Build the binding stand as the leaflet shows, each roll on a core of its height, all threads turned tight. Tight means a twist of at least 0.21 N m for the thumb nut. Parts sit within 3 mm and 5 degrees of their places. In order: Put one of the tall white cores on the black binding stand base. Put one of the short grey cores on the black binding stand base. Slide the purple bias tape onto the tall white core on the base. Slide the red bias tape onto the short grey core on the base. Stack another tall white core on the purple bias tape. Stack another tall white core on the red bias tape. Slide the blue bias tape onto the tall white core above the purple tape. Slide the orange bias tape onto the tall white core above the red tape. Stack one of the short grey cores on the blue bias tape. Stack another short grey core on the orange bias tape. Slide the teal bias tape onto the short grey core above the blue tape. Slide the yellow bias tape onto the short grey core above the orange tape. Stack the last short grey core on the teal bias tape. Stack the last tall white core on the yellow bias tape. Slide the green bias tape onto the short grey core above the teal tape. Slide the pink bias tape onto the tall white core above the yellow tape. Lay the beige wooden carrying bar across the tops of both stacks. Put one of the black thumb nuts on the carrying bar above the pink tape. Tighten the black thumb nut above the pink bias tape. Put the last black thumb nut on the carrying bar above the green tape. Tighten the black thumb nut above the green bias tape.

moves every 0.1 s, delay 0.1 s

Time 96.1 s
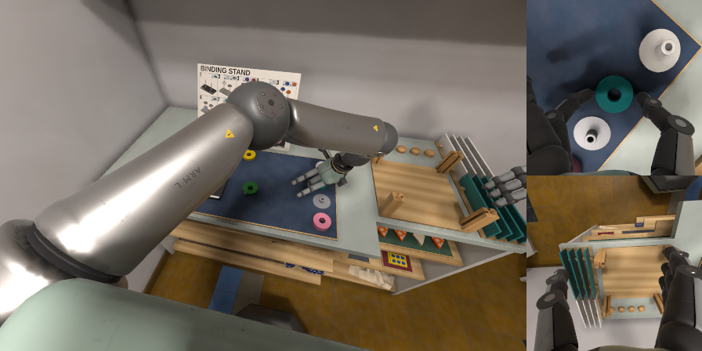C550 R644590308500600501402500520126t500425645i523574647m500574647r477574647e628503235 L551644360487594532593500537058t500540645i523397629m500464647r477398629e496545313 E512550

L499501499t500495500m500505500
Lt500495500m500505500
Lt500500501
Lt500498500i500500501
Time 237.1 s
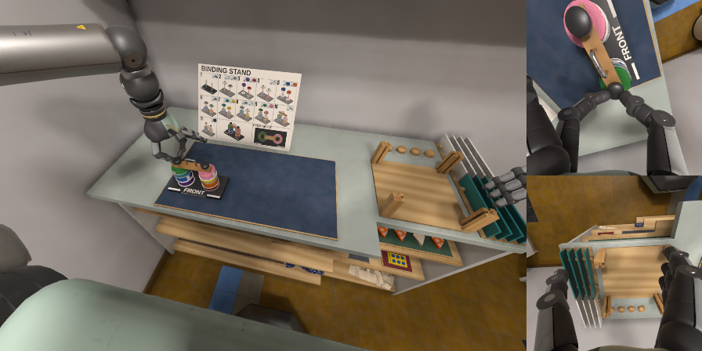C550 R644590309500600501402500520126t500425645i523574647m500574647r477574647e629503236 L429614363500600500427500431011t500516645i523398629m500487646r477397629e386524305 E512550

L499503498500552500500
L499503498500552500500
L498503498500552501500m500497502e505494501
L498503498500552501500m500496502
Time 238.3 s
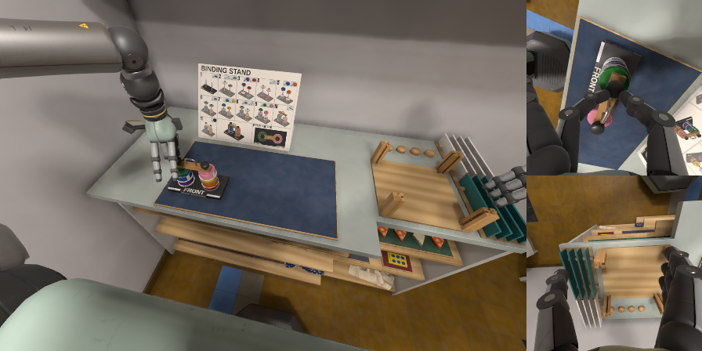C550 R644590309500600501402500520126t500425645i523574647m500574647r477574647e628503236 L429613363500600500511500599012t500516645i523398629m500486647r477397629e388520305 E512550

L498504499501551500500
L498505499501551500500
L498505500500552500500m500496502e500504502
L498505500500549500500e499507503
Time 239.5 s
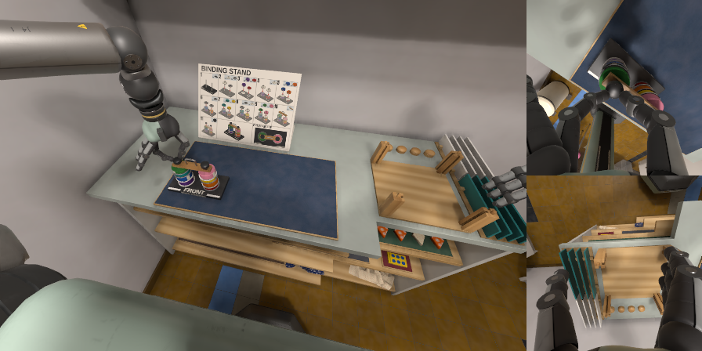C550 R644590309500600501402500520126t500425645i523574647m500574647r477574647e628503236 L429613363500600500591500541012t500516645i523398629m500486647r477397629e388520305 E512550

L499494500500471500500m500498501
L499496499500457500500m500502499
L500499498500450500500m500503498
L500500498500448500500e500504502
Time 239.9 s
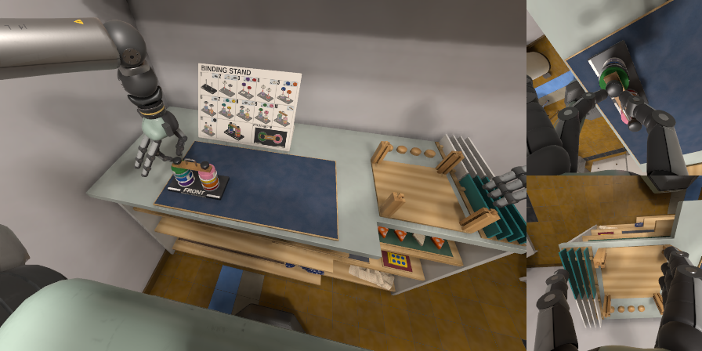C550 R644590308500600501402500520126t500425645i523574647m500574647r477574647e629503235 L429612362500600500559501580014t500516645i523398629m500484648r477397629e387521304 E512550

L500500499500448500500
L500499500500450500500
L499499499500449500500
L499499499500448500500e500503502
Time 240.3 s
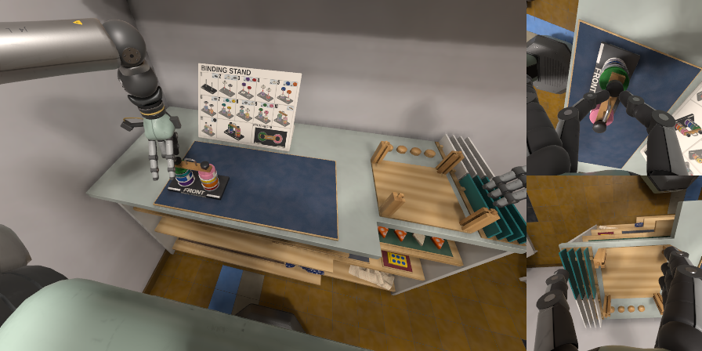C550 R644590308500600501402500520126t500425645i523574647m500574647r477574647e629503235 L429612362500600500485500599012t500516645i523398629m500486647r477397629e386524305 E512550

L500500499500448500500
L500499499500449500500e503496501
L499500499500448500500
L500499499500449500500e502501502
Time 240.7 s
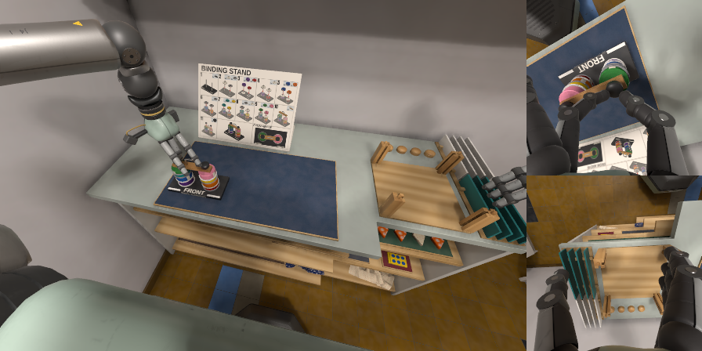C550 R644590308500600501402500520126t500425645i523574647m500574647r477574647e629503235 L429612362500600500414500550012t500516645i523398629m500486647r477397629e386525305 E512550

L500500499500449500500
L500499499500449500500e503497501
L499499499500449500500
L499499499500448500500e502500502
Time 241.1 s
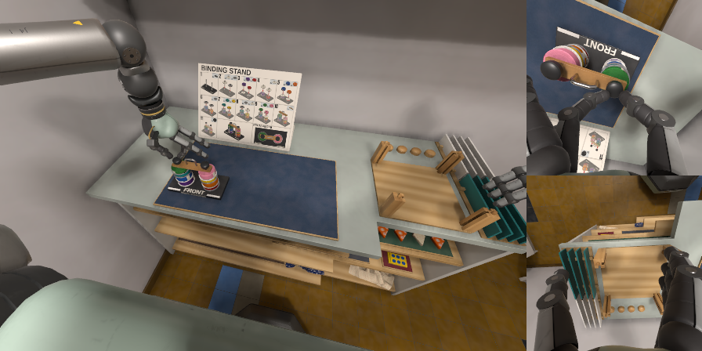C550 R644590308500600501402500520126t500425645i523574647m500574647r477574647e629503235 L429612362500600500401500484012t500516645i523398629m500486647r477397629e386524305 E512550

L499500499500449500500
L500499499500449500500e502497501
L500500499500449500500e503496501
L500499499500449500500
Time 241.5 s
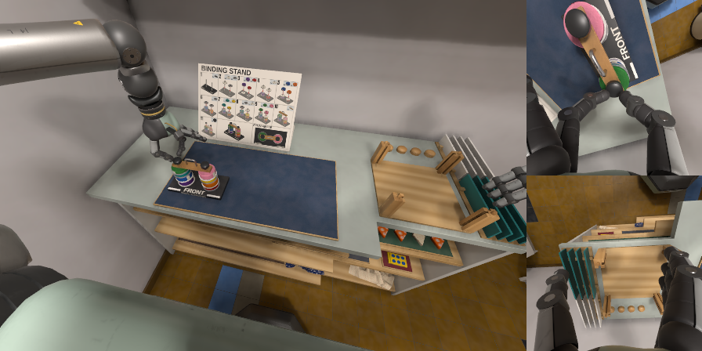C550 R644590308500600501402500520126t500425645i523574647m500574647r477574647e629503235 L429612362500600500450500414012t500516645i523398629m500486647r477397629e387524305 E512550

L499499499500449500500e500504502
L499500499500453500500
L500505499500478500500
L500509498500507500500
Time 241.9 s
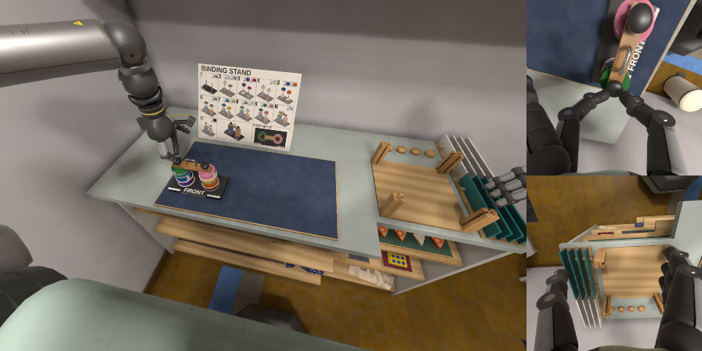C550 R644590308500600501402500520126t500425645i523574647m500574647r477574647e629503235 L429613362500600499506499400012t500516645i523398629m500486647r477397629e386526305 E512550

L500506499501530500500
L499504498500545500500e502496500
L499503498500551500500e504493500
L500503498499552500500m500499502
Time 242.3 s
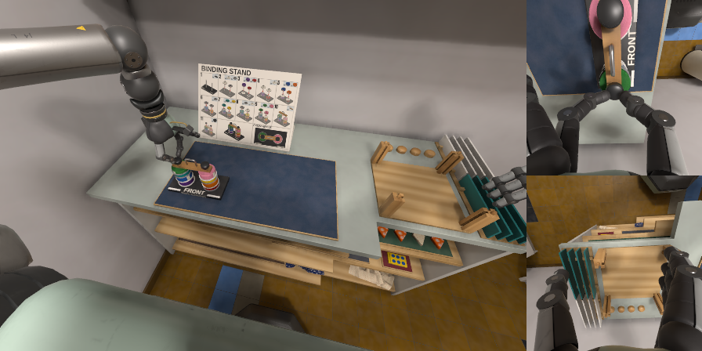C550 R644590309500600501402500520126t500425645i523574647m500574647r477574647e629503236 L429614363500600501459500409011t500516645i523398629m500487645r477397629e386526305 E512550

L499503498499552500500m500498502
L499503498499552500500
L499503498500551500500
L499503498500552500500m500497503
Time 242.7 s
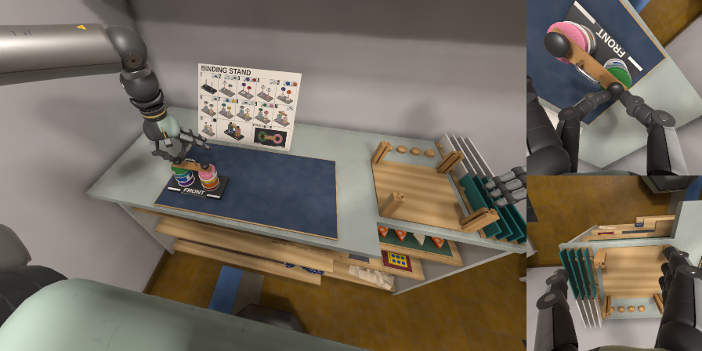C550 R644590309500600501402500520126t500425645i523574647m500574647r477574647e628503236 L429614363500600500407500464011t500516645i523398629m500488645r477397629e387524305 E512550

L498503498500551501500m500496503e505495502
L498503499500552501500
L499504499500552500500m500495503
L498504498499552500500e505493501
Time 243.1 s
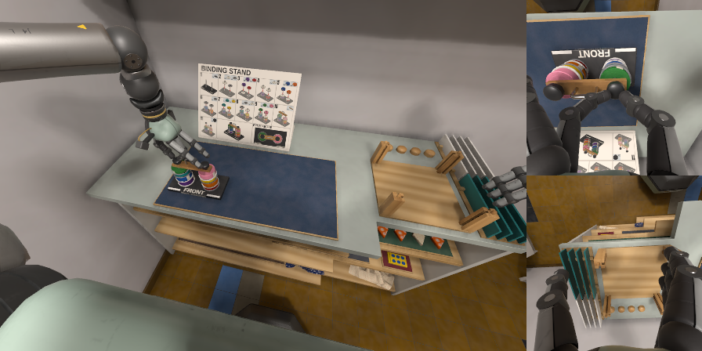C550 R644590309500600501402500520126t500425645i523574647m500574647r477574647e628503236 L429614363500600501408500540010t500516645i523398629m500488646r477397629e387522305 E512550

L498504498500552501500e506493502
L498504498500552501500m500494503e502502503
L497504498500552501500m500494502e501503502
L496504498500552500500m500493502e502498501
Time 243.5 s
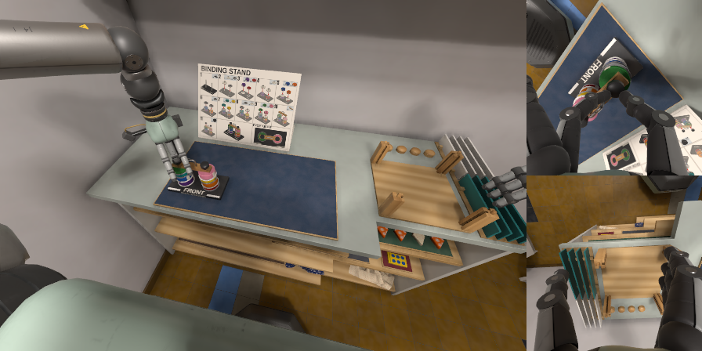C550 R644590309500600501402500520126t500425645i523574647m500574647r477574647e628503236 L430614363500600500463500593011t500516645i523398629m500488646r477397629e388520305 E512550

L497505498500552500500e500503502
L497504499500552500500e500504502
L496504499501552501500m500494503e502500501
L496504499501552501500e502499501
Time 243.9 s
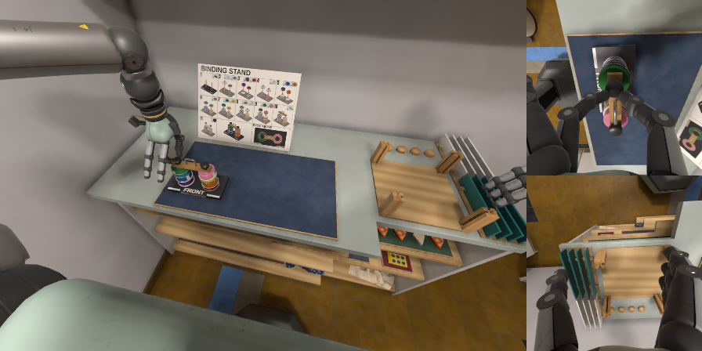C550 R644590309500600501402500520126t500425645i523574647m500574647r477574647e628503236 L430614363500600500547500588013t500516645i523398629m500486646r477397629e388519305 E512550

L497504500500552500500e501502502
L496504501500549500500e498507503
L497505501501531500500
L497505500
